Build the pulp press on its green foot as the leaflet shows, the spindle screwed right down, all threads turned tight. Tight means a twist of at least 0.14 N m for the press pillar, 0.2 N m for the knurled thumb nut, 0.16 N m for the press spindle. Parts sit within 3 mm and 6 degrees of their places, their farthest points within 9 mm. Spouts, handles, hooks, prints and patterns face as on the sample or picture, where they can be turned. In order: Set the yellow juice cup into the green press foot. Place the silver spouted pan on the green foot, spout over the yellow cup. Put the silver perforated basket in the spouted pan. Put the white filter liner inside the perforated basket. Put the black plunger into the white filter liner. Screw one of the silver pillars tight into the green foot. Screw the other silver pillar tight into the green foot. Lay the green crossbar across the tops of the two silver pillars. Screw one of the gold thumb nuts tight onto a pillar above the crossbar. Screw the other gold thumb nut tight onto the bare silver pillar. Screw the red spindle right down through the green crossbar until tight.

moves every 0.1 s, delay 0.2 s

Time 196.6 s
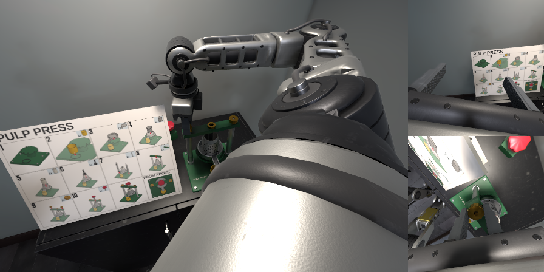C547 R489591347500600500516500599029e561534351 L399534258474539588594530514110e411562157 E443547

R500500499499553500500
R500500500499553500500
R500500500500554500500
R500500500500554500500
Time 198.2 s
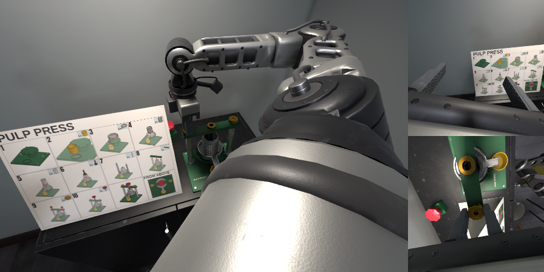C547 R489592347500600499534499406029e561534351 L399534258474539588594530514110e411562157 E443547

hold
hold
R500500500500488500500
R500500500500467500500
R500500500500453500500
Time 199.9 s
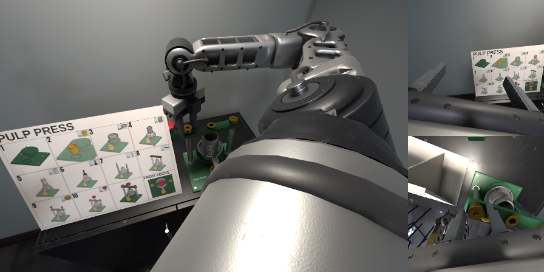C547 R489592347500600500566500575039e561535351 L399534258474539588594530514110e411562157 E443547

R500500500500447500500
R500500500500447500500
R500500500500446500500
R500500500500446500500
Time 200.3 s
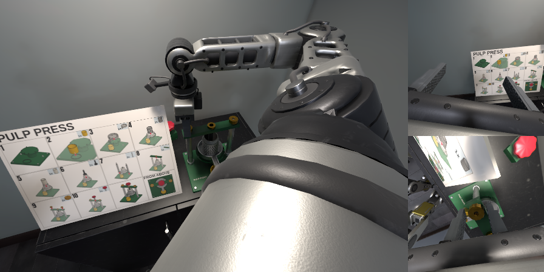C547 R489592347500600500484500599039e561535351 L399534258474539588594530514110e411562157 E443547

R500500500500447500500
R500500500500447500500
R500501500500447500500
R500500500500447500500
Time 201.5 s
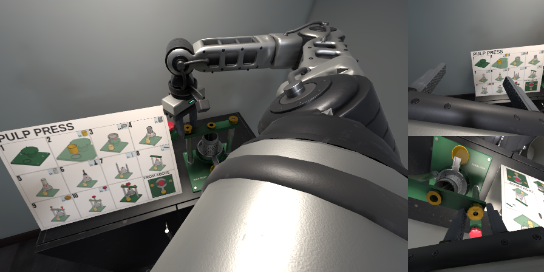C547 R489592347500600500442500419039e561535351 L399534258474539588594530514110e411562157 E443547

hold
R500500500500501500483
hold
hold
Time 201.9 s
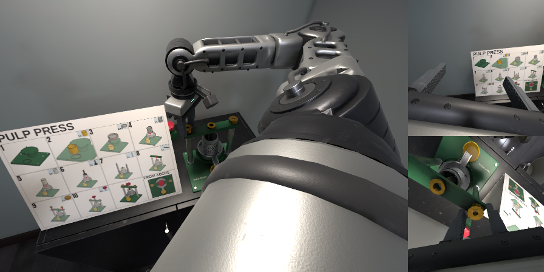C547 R489592347500600500458500409039e561535351 L399534258474539588594530514110e411562157 E443547

hold
R500500500500511500500e500497501
R500500500499532500500
R500500500500548500504
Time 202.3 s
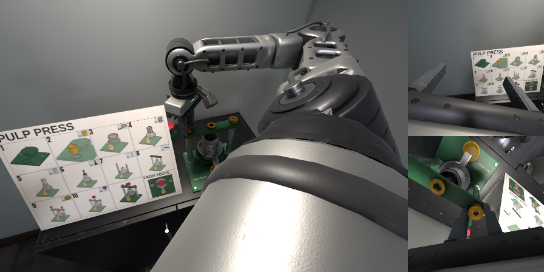C547 R489592347500600500457500410029e561535351 L399534258474539588594530514110e411562157 E443547

R500500499500553500500
R500500500499553500500
R500500500500553500500
R500500499500554500500
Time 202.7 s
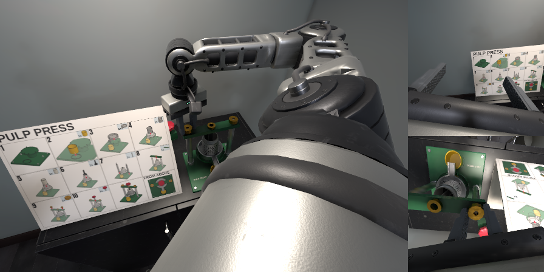C547 R489592347500600500414500450029e561534351 L399534258474539588594530514110e411562157 E443547

R500500500499554500500
R500500500500553500500
R500500499500553500500
R500500500500554500500
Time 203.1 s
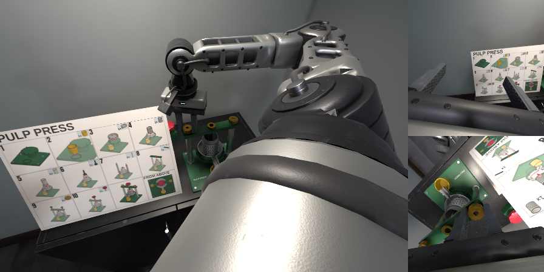C547 R489592347500600500403500526029e561534351 L399534258474539588594530514110e411562157 E443547

R500500500500554500500
R500500500500553500500
R499500500500553500500
R499500500500554500500
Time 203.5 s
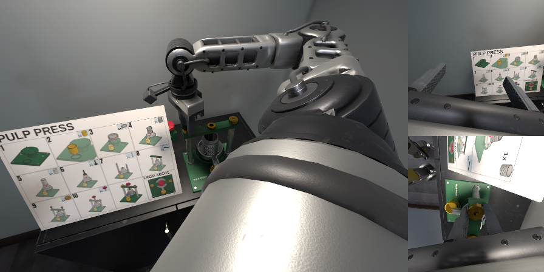C547 R489592347500600500450500587029e561535351 L399534258474539588594530514110e411562157 E443547

R500500500500554500500
R500500500500553500500
R500500500500553500500
R500500500500554500500
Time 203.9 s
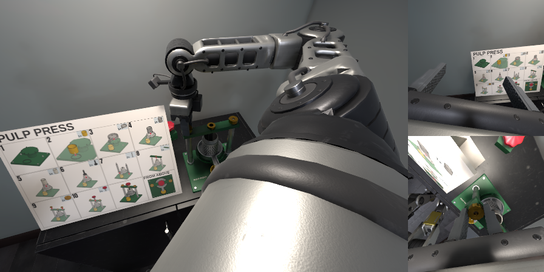C547 R489592347500600500526500597029e561535351 L399534258474539588594530514110e411562157 E443547

R500500500500554500500
R500500500500553500500
R500500500500553500500e500497501
R500500500500554500500
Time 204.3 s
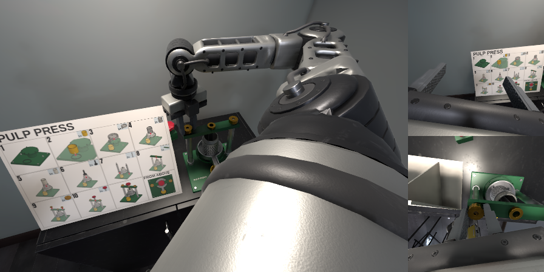C547 R489592347500600500581500558029e561535351 L399534258474539588594530514110e411562157 E443547

R500500500500554500500
R500500500500553500500
R500500500500553500500
R500500500500554500500
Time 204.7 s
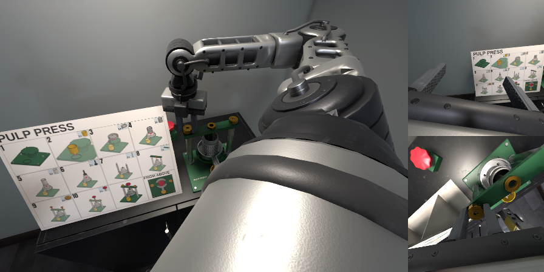C547 R489592347500600500597500474029e561534351 L399534258474539588594530514110e411562157 E443547

R500500500500554500500
R500500500500542500500
R500500500500521500500
hold
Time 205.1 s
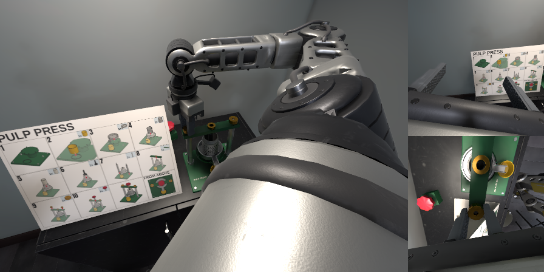C547 R489592347500600500558500418029e561535351 L399534258474539588594530514110e411562157 E443547

hold
R500500500500499500510
hold
hold
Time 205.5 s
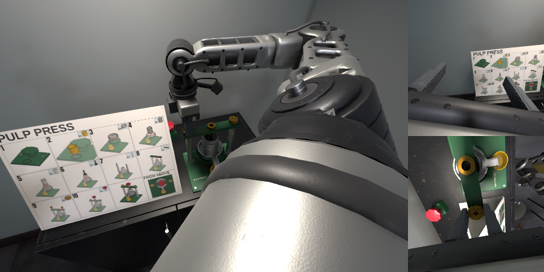C547 R489592347500600500533500406029e561535351 L399534258474539588594530514110e411562157 E443547

hold
R500500500500497500500
R500500500500479500500
R500500500500459500500
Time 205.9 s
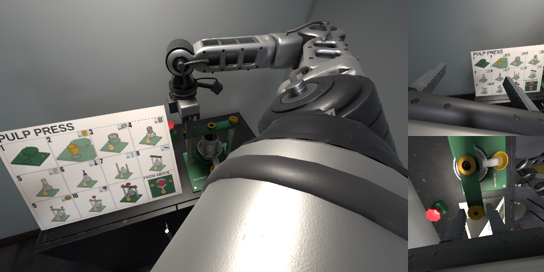C547 R489592347500600500533500406039e561535351 L399534258474539588594530514110e411562157 E443547

R500500500500448500500
R500500500500446500500
R500500500500447500500
R500500500500447500500
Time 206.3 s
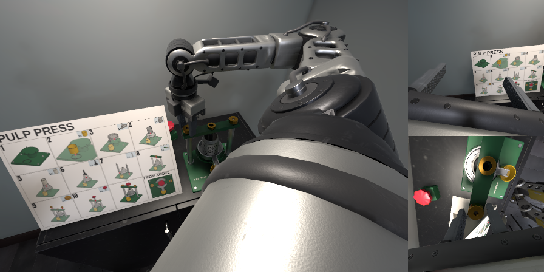C547 R489592347500600500575500433039e561535351 L399534258474539588594530514110e411562157 E443547

R500500500500447500500
R500500500500447500500
R500500500500447500500
R500500500500446500500
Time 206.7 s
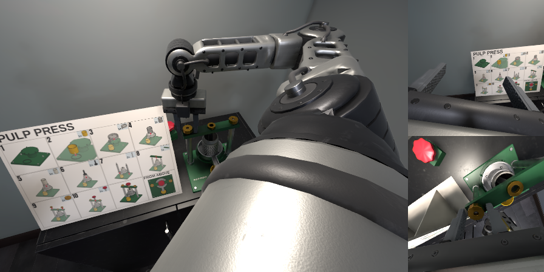C547 R489592347500600500600500505039e561535351 L399534258474539588594530514110e411562157 E443547

R500500500500446500500
R500500500500447501500
R500500500500447501500
R500500500500447500500
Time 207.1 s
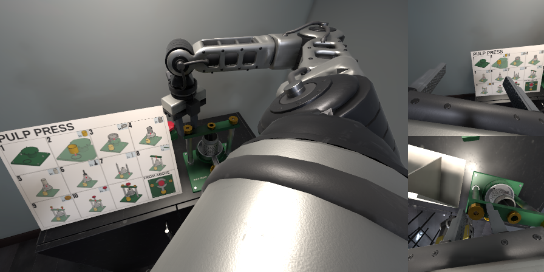C547 R489592347500600500566500575039e561535351 L399534258474539588594530514110e411562157 E443547

R500500500500447500500
R500500500500446500500
R500500500500446500500
R500500500500447500500
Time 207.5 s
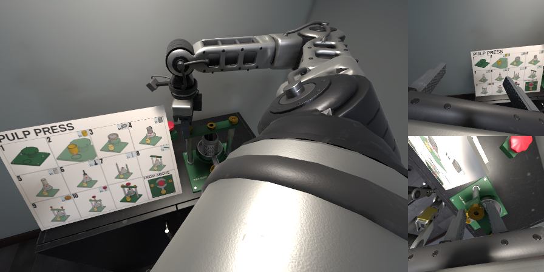C547 R489592347500600500495500600039e561535351 L399534258474539588594530514110e411562157 E443547

R500500500500447500500
R500500500500447500500
R500500500500447500500
R500500500500447500500
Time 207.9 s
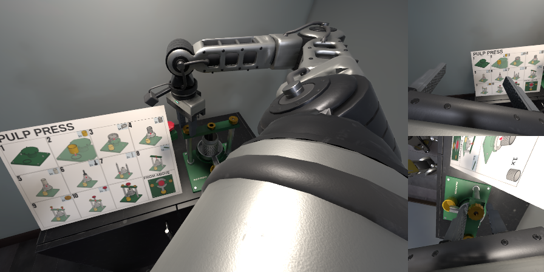C547 R489592347500600500425500567039e561535351 L399534258474539588594530514110e411562157 E443547

R500500500500446500500
R500500500500446500500
R500500500500447500500
R500500500500447500500
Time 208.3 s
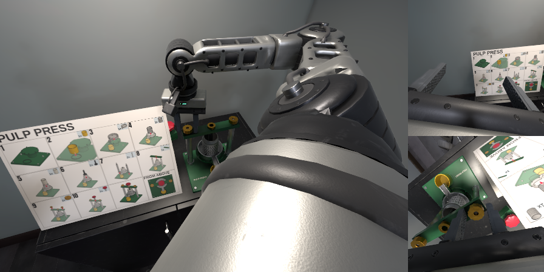C547 R489592347500600500400500494039e561535351 L399534258474539588594530514110e411562157 E443547

R500500500500447500500
R500500500500450500500
R500500500500468500500
R500500500500488500500
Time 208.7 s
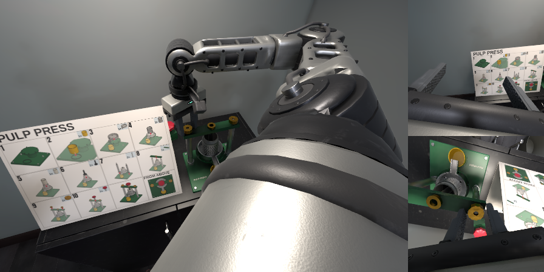C547 R489592347500600500433500426039e561535351 L399534258474539588594530514110e411562157 E443547

hold
R500500500500500500483
hold
hold
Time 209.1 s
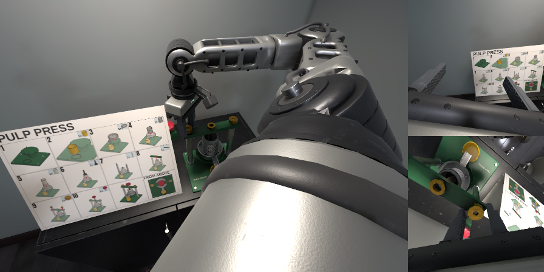C547 R489592347500600500457500410039e561535351 L399534258474539588594530514110e411562157 E443547

hold
R500500500500504500500
R500500500500523500500
R500500500500544500504
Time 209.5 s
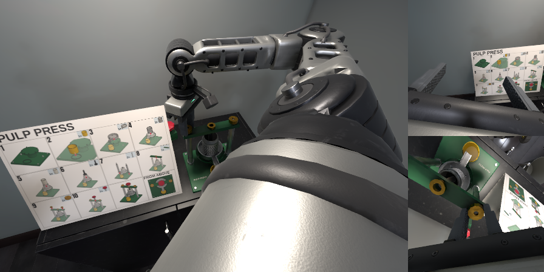C547 R489592347500600500457500410029e561535351 L399534258474539588594530514110e411562157 E443547

R500500500500554500500
R500500500500555500500e500497501
R500501500500555500500
R500501500500556500500
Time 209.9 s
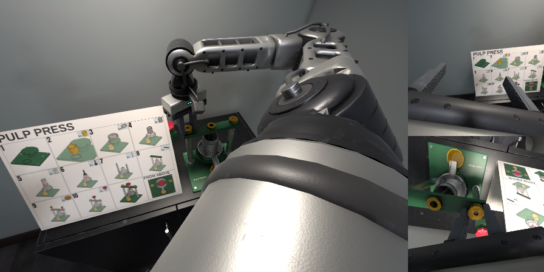C547 R489592347500600500417500444029e561535350 L399534258474539588594530514110e411562157 E443547

R500501500500556500500
R500501500500556500500
R500501500500556500500
R500501500500556500500
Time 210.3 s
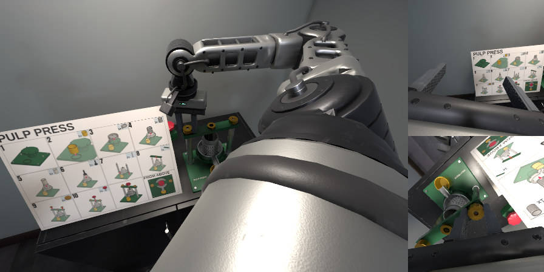C547 R489592347500600500402500522029e561535351 L399534258474539588594530514110e411562157 E443547

R500501500500555500500
R500501500500555500500
R500501500500556500500
R500501500500556500500
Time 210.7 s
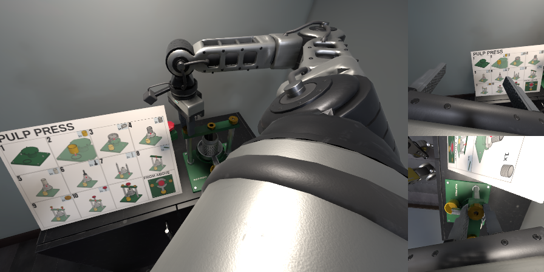C547 R489592347500600500449500586029e561535351 L399534258474539588594530514110e411562157 E443547

R500501500500556500500
R500501500500556500500
R500501500500556500500
R500501500500556500500
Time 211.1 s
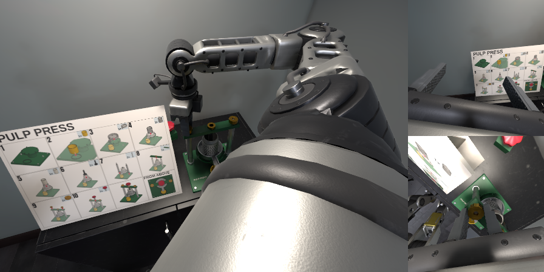C547 R489592347500600500529500596029e561535351 L399534258474539588594530514110e411562157 E443547

R500501500500556500500
R500501500500555500500
R500501500500555500500
R500501500500556500500
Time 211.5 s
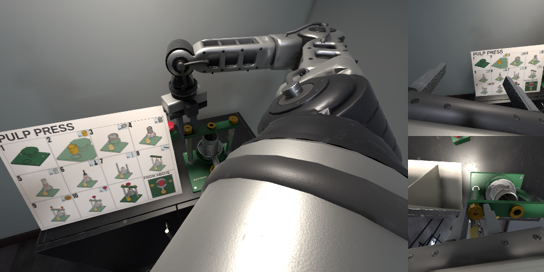C547 R489592347500600500590500544029e561535351 L399534258474539588594530514110e411562157 E443547

R500501500500557500500
R500501500500554500500
R500501500500535500500
R500500500500514500504
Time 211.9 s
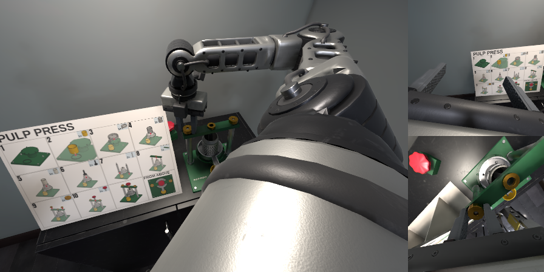C547 R489592347500600500594500466030e561535351 L399534258474539588594530514110e411562157 E443547

hold
hold
hold
hold
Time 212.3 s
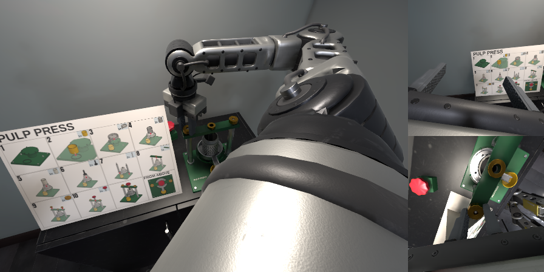C547 R489592347500600500581500441028e561536351 L399534258474539588594530514110e411562157 E443547

R500500501500502500516
hold
R500500500
hold
hold
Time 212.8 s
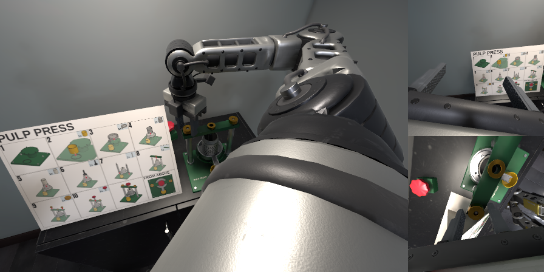C547 R489592347500600500580500440044e561536351 L399534258474539588594530514110e411562157 E443547

hold
R500490500
R500479500500499500500
R500476500500492500500
R500479500500482500500
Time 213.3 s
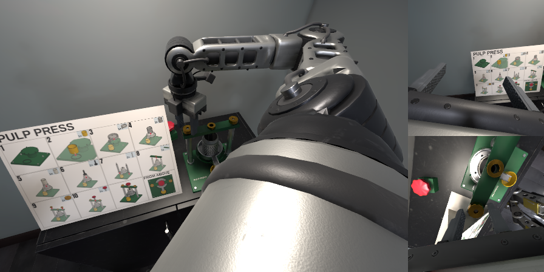C547 R489591347500600500579500439044e561535351 L399534258474539588594530514110e411562157 E443547

R500487500500465500500
R500494500500451500500e500497501
R500498500500445500500e501497500
R500497502500447500532
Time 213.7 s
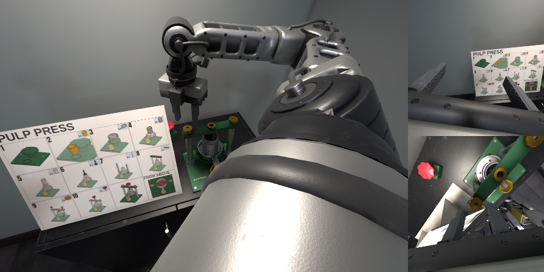C547 R489582347500600500596500473044e560534351 L399534258474539588594530514110e411562157 E443547

R500491509500461500500
R499485518500476500500
R497487527500482500500
R496493534500482500500
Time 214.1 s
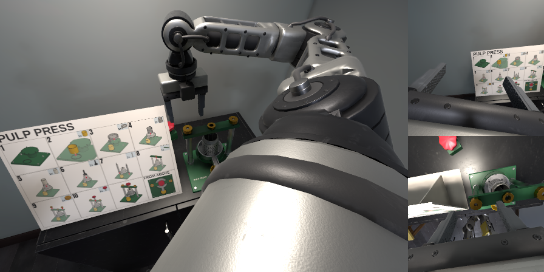C547 R489580349500600500594500534076e560534351 L399534258474539588594530514110e411562157 E443547

R495500537500481500500
R492505536500481500500
R486509533501481500500
R480512529501481500500e475511507
